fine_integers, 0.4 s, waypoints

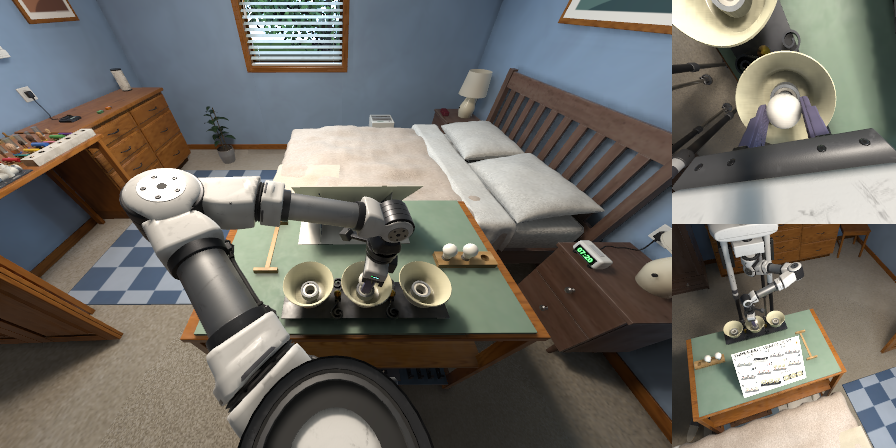R 564 -83 141, 3 12 -99, 97 -23 0, 44. Base. Head 0 45. Camera 251 0 661, 71 0 -71, 0 -100 0
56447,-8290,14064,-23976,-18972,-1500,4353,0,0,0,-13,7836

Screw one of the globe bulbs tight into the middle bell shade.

56507,-8301,13460,-23981,-18973,-1508,3756,-6,4,3,-16,7835
